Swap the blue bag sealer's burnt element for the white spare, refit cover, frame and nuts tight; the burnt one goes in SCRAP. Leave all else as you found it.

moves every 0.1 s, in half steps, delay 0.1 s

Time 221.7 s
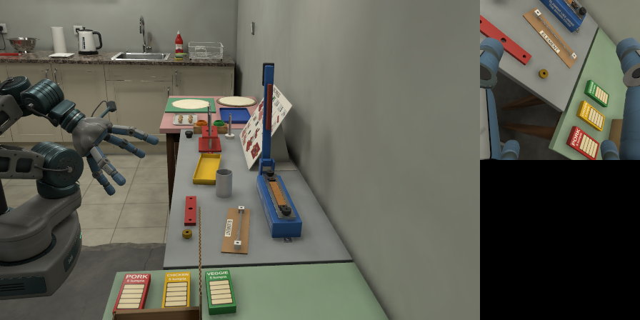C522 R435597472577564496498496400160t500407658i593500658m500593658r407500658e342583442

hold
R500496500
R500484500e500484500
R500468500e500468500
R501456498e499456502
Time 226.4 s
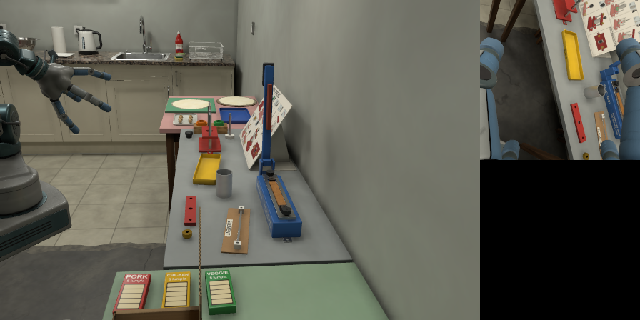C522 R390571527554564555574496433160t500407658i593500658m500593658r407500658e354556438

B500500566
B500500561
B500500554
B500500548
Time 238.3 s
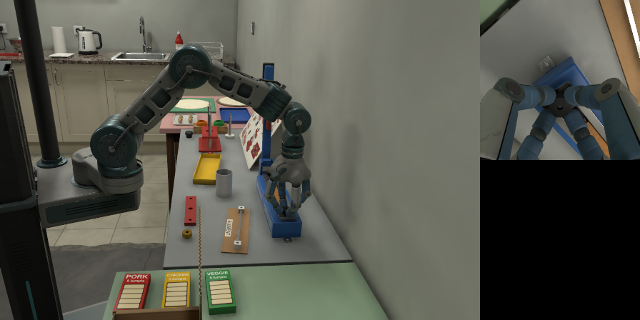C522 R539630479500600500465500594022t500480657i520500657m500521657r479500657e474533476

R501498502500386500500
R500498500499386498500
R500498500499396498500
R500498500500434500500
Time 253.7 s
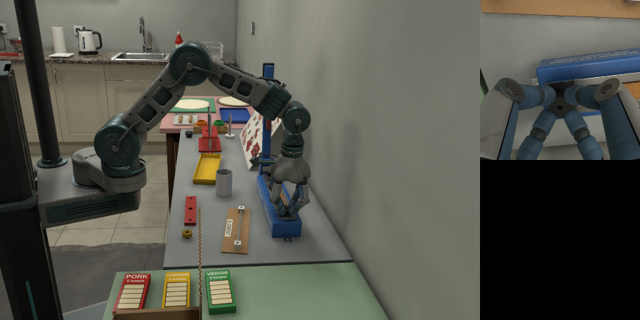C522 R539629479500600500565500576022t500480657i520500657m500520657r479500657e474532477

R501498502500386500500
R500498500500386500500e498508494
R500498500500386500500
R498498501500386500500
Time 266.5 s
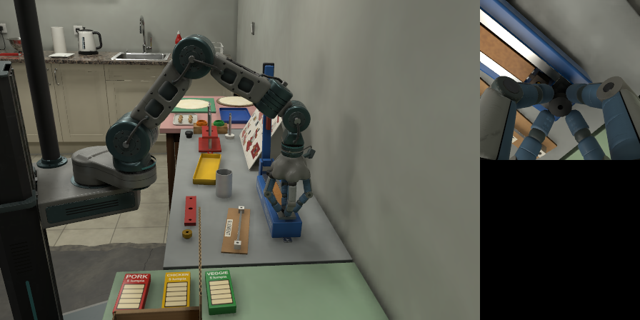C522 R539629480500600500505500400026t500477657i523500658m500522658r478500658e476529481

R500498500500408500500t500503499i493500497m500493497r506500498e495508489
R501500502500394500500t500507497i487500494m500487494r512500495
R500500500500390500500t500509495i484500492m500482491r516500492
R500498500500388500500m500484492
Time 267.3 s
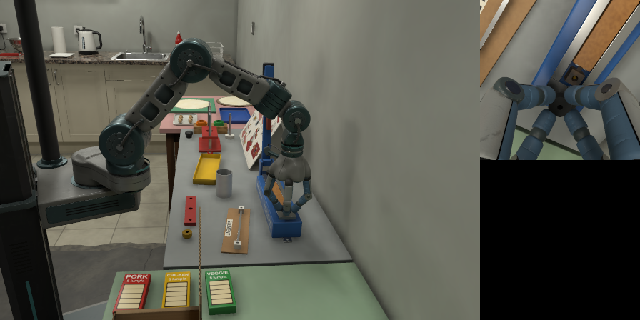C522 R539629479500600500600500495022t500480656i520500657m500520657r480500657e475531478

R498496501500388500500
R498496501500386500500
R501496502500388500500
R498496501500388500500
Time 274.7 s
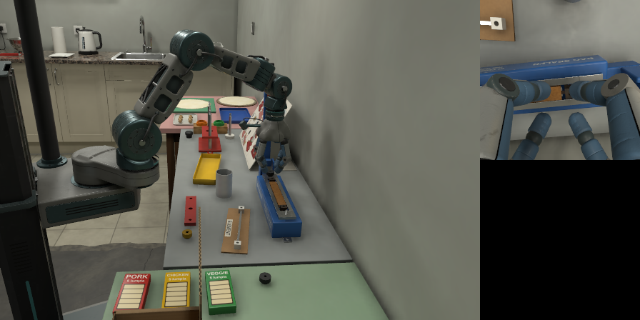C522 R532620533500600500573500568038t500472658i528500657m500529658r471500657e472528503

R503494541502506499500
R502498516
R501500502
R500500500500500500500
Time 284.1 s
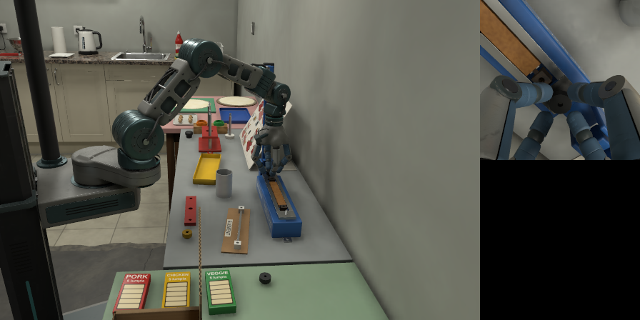C522 R533628543500600500493500600031t500475658i525500658m500525658r475500658e477533509

R500498500500608500500
R499500498501608502500
R500500500501606502500
R500500500500606500500
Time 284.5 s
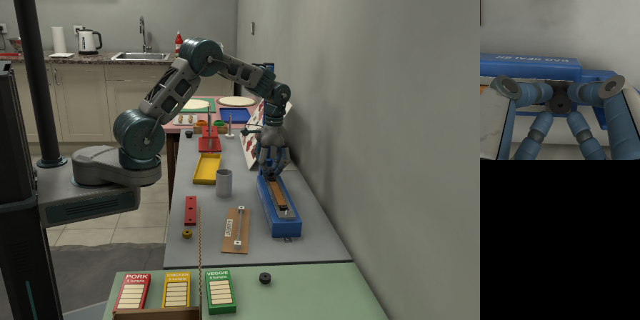C522 R533628543500600500567500574031t500475658i525500658m500526658r475500658e477533510

R500500500500608500500
R500500500500608500500
R500500500500602500500e500500500
R500502500500574500500
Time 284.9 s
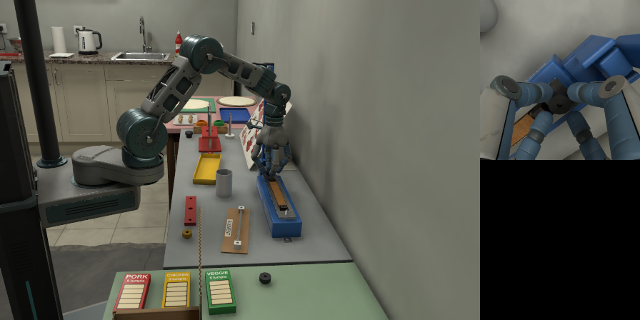C522 R533628543500600500600500504031t500475658i525500658m500526658r475500658e477531511

R500506500500542500500
R500506500500518500500
hold
hold
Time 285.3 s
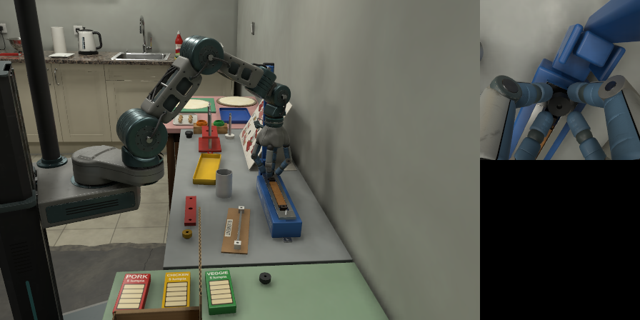C522 R533629543500600500597500476031t500475658i525500658m500526658r475500658e477532511

hold
R500500500500494500500t500506500i495500500m500494500r506500500
R500500500500482500500
R500500500500458500500t500506500i495500500r506500500
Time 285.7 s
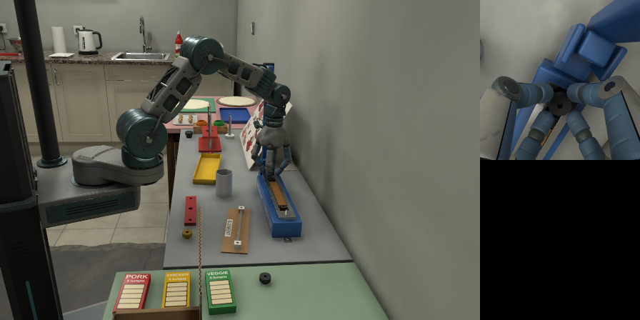C522 R533629543500600500598500479026t500478658i523500658m500523658r477500658e477532511

R500500500500432500500t500502499i498500499m500498499r502500499
R500500500500408500500t500506497i493500496m500492496r508500496
R501500502500396500500t500509495i487500493m500486493r514500493
R501500502500390500500t500511494i484500492m500484492r516500492
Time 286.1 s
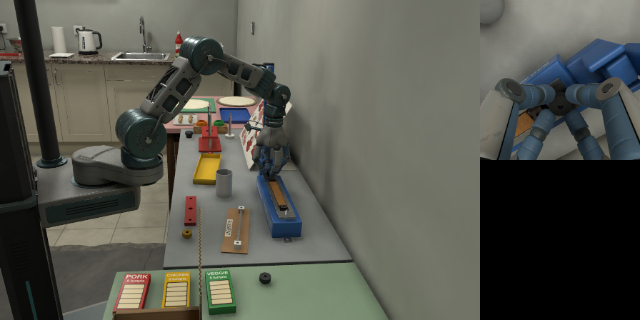C522 R533629543500600500594500534023t500479658i522500657m500521658r479500658e477532510

R500500500500388500500i485500493
R500498500500388500500e498510492
R500498500500390500500
R500498500500390500500
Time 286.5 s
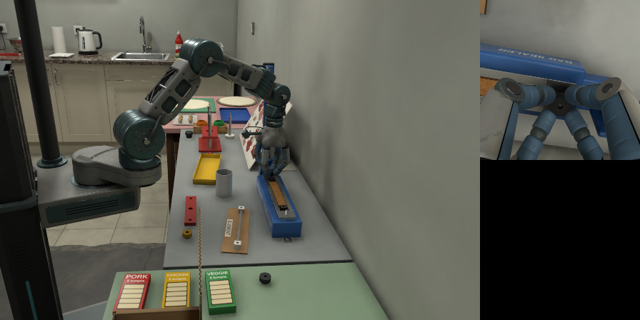C522 R533629543500600500539500592022t500480657i521500657m500521657r480500657e477533510

R500498500500388500500
R500498500500388500500
R500498500500390500500
R500498500500390500500
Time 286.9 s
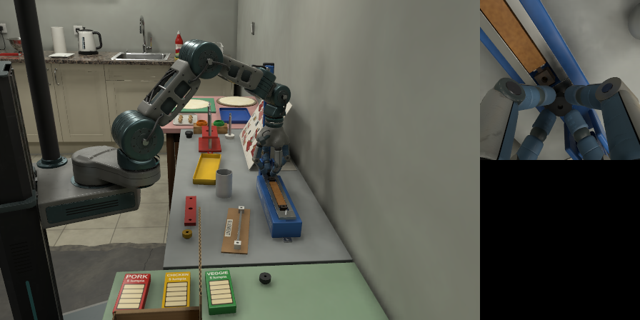C522 R533629543500600500459500591022t500480657i521500657m500521657r480500657e477534509

R500498500500388500500
R500498500500388500500e498510494
R500498500500390500500
R500498500500390500500
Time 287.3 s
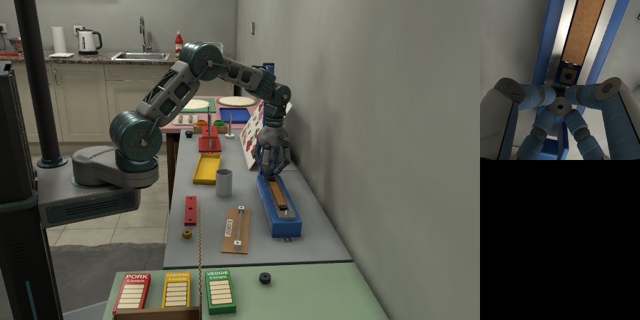C522 R533629543500600500405500531022t500480657i521500657m500521657r480500657e477535508

R500498500500396500500
R500498500502434499500
hold
R500498500499496498500
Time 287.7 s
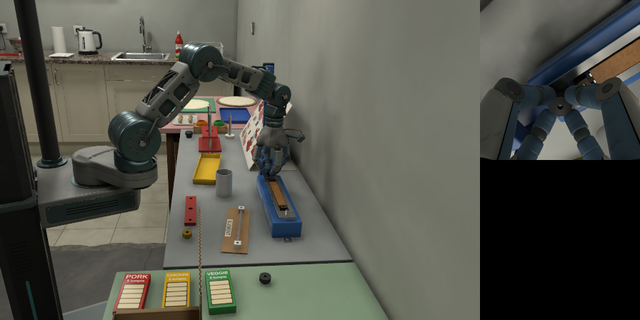C522 R533629543499600500404500473022t500480657i521500657m500521657r480500657e477536508

hold
hold
hold
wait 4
R500494500500508500500t500505498i493500497m500492496r508500496
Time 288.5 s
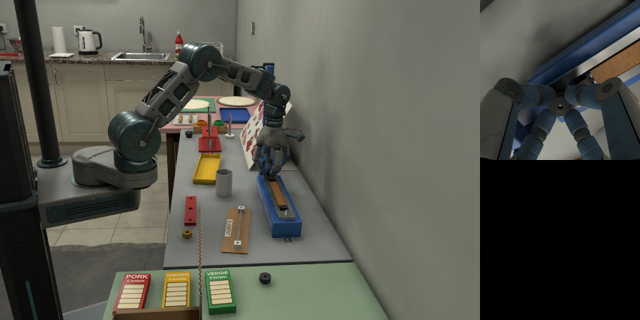C522 R533629543500600500404500472022t500480657i521500657m500521657r480500657e477536508

R500492500500518500500t500499500i499500500m500501500r499500500
R500492500500542500500t500498500i502500500m500502500r498500500
R500492500500568500500t500497500i503500500m500503500r497500500
R500498500500590500500
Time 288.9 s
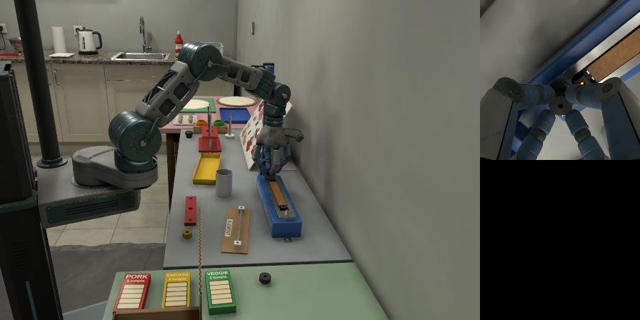C522 R533628543500600500401500488025t500478657i522500657m500523658r478500658e476535508

R500502500500602500500t500498500m500502500r497500500e500502500
R500500500500606500500t500498500i501500500
R499500498500608500500i501500500m500501500
R500500500500608500500
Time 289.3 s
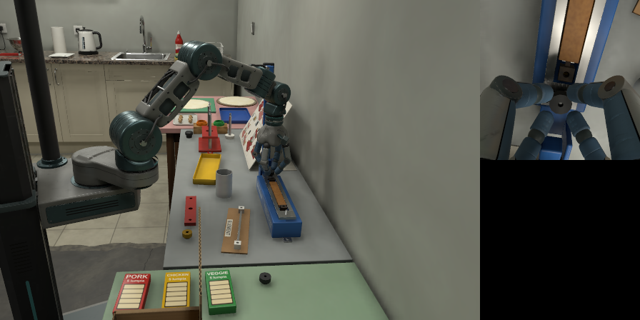C522 R533628543500600500417500556030t500476657i524500657m500525657r475500658e476535508

R500500500500608500500
R498500501500606500500
R498500501501606502500
R500500500501608502500e504502499
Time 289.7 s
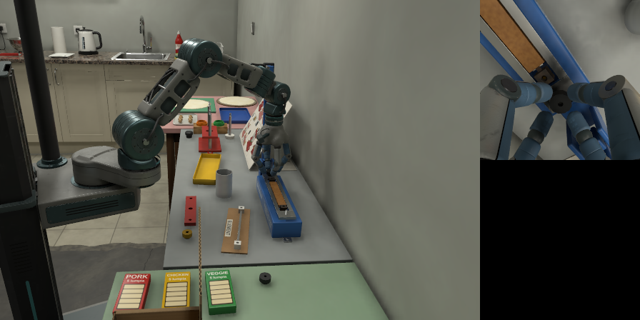C522 R533628543500600500483500599032t500475657i525500657m500525657r475500658e476533509

R502500499500608500500
R500500500500608500500
R498500501500608500500
R500500500500606500500
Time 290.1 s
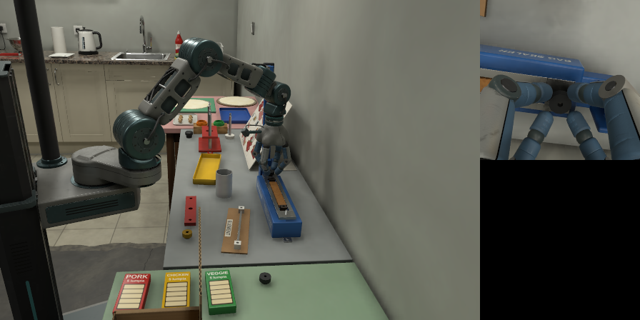C522 R533628543500600500559500581032t500475657i525500657m500525657r475500658e477533510

R499500498500606500500
R500500500500608500500
R500500500500602500500e500500500
R502502499500574500500
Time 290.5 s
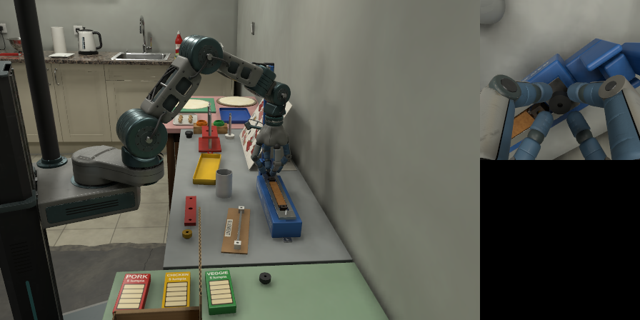C522 R533628543500600500599500514032t500475657i525500657m500525657r475500658e477531511

R500506500500542500500
R500506500500518500500
hold
hold
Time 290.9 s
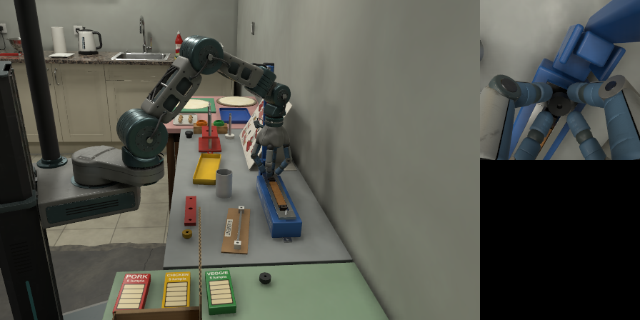C522 R533629543500600500597500476032t500475657i525500657m500525657r475500658e477532511

hold
R501500502500500500500
hold
R500498500500496500500t500504500i495500500m500495500r505500500
R500498500500490500500
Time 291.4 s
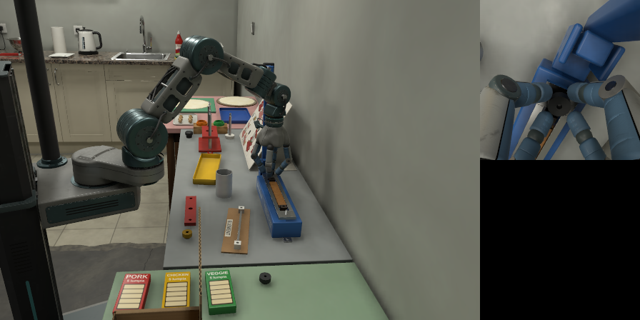C522 R533629543500600500597500476032t500475657i525500657m500525657r475500658e477532511

R498500501500472500500t500504500i495500500m500495500r505500500
R500500500500444500500t500499500i500500499r500500499
R500500500500418500500t500503498i494500497m500494497r507500497
R500502500500402500500t500507496i489500494m500488494r513500494
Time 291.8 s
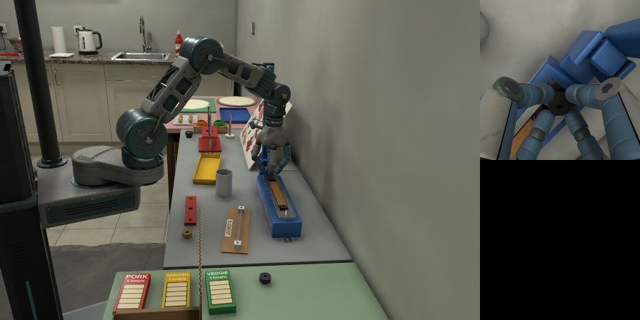C522 R533629543500600500600500506026t500477658i522500657m500522658r477500658e477532511

R500500500500392500500t500511495i484500493m500485492r517500492
R500500500500390500500r515500493
R500500500500390500500t500509496e500510492
R500498500500388500500
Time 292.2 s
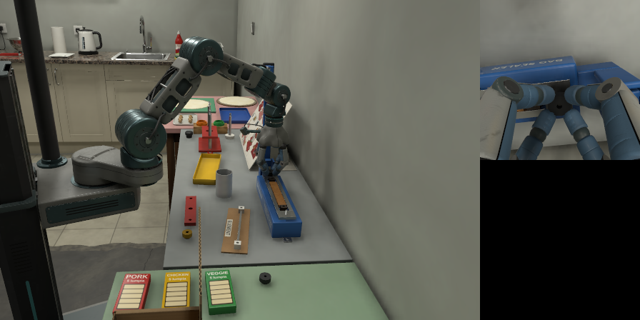C522 R533629543500600500566500576023t500478656i521500657m500520657r479500657e477532510

R499498498500388500500
R500500500500390500500
R500500500500390500500
R500500500500388500500
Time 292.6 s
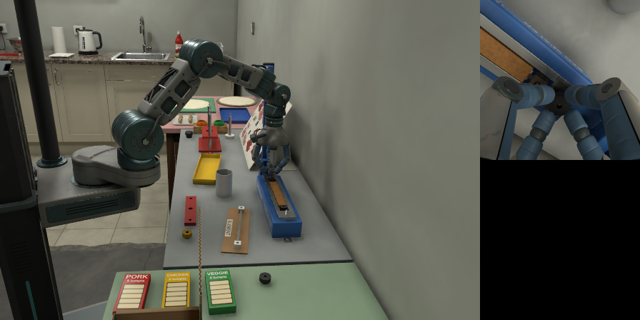C522 R533629543500600500489500599023t500478656i521500657m500520657r479500657e477534509

R500500500500388500500
R502498499500390500500e496506495
R502498499500390500500
R502500499500388500500
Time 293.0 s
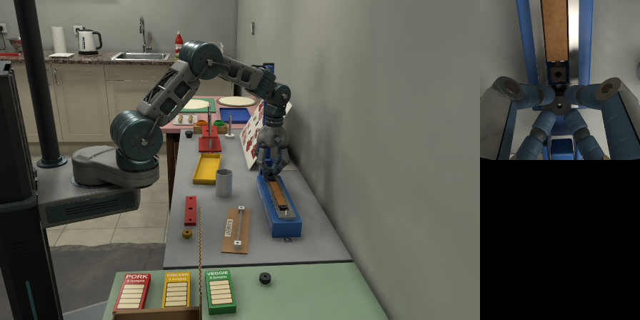C522 R533629543499600500419500559023t500478656i521500657m500520657r479500657e477535509

R502500499502388499500
R500500500502390499500
R500500500499414498500
R501500502499458498500
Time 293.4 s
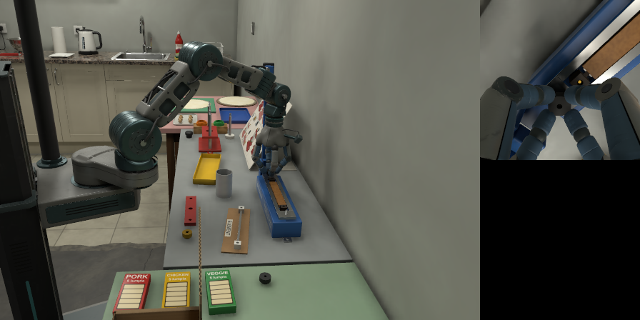C522 R533629543500600500401500483023t500479656i521500657m500520657r479500657e477535508

R502500501500488500500
hold
hold
R500496500500508500500t500504499i492500497m500493497r508500497e496504495
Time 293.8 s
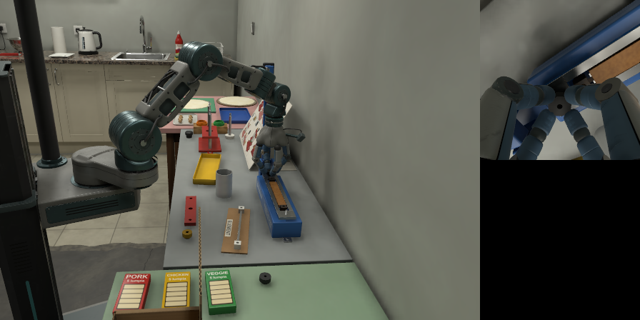C522 R533629543500600500404500472023t500479656i521500657m500520657r479500657e477535508

R500494500500520500500t500499500i499500500m500499500r499500500
R502494499502544499500t500498500i502500500m500502500r498500500
R502496499500570500500t500498500i502500500m500502500r498500500
R501498502500590500500
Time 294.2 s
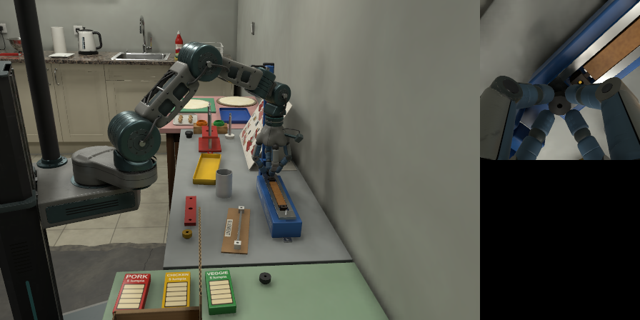C522 R533628543500600500400500495026t500477656i522500657m500523658r477500658e476536508

R499500502500600500500t500500499
R499500498500606500500t500501500
R500500500500608500500i502500500m500502500r498500500e500500500
R500500500500608500500t500499501
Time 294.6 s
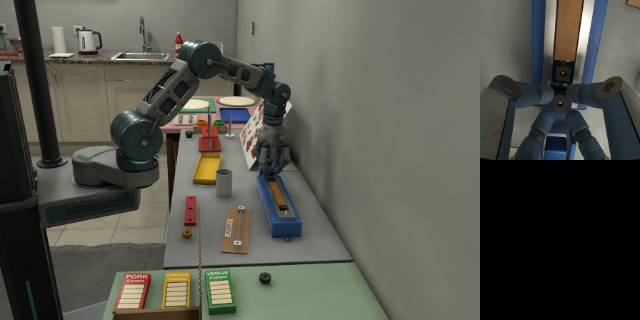C522 R533628543500600500423500564027t500477656i523500658m500523657r476500658e476534508

R499500498500608500500m500502500
R500500500500608500500t500498501i501500500
R500500500501606502500i501500500m500501500
R500500500501606502500
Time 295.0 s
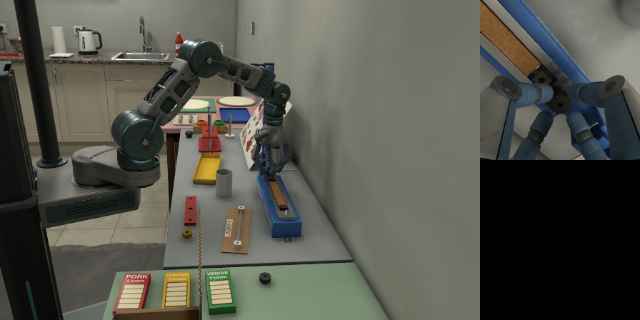C522 R533628543500600500493500600031t500475657i525500658m500525657r475500658e476533509

R500500500500608500500t500499500
R501500502500608500500e501500502
R500500500500608500500
R499500498500608500500
